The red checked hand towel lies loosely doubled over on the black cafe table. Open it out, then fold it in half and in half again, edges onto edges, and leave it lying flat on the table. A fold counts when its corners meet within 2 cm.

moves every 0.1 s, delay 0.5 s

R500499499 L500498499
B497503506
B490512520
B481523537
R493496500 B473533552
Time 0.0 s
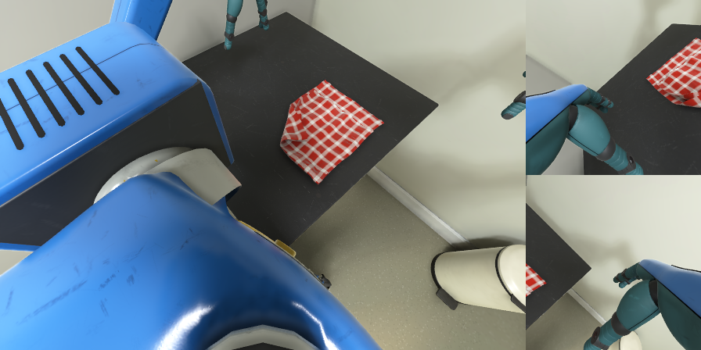C565 R601554311500600500571500570096t515488623i521606624m504606625e623526222 L491571376500600500429500430096t515512623i521394624m504394625e420579334 E546564

B468538561
B467539563
B471533556
B478524543
B489512524
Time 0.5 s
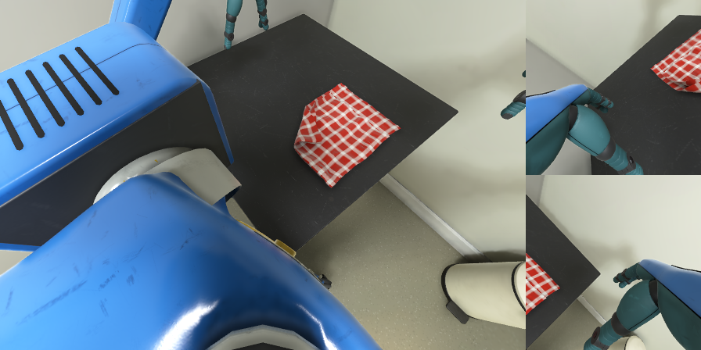C565 R600554311499600500571501570096t515488623i521606624m504606625e623526221 L490570377499600500429499430096t515512623i521394624m504394625e422579336 E546564

hold
hold
hold
hold
hold
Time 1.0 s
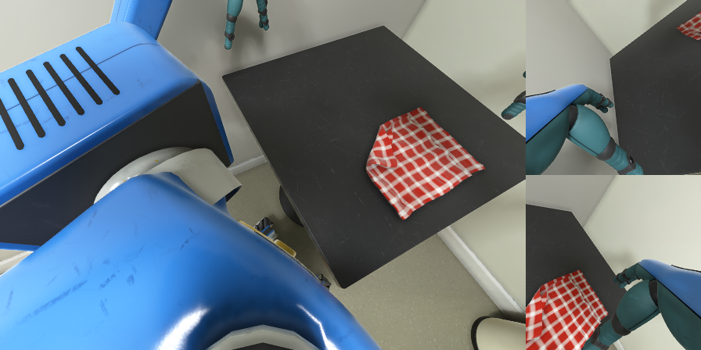C565 R601553310501600499571500570096t515488623i521606624m504606625e627526219 L492571376501600499429500430096t515512623i521394624m504394625e425579333 E546564

hold
hold
hold
hold
hold
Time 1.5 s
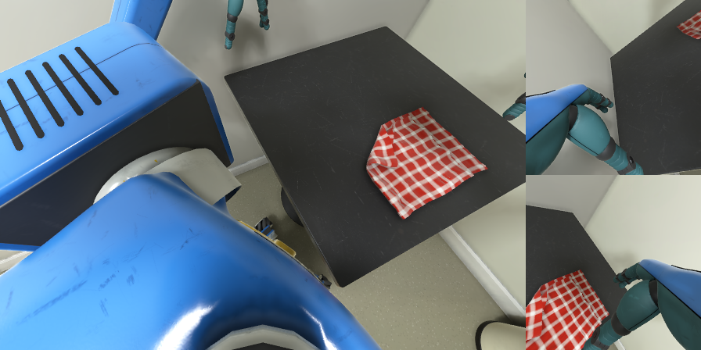C565 R601554311500600500571500570096t515488623i521606624m504606625e623526222 L491570376500600500429500430096t515512623i521394624m504394625e420579334 E546564

hold
E490499
E466497
E433494
E400491
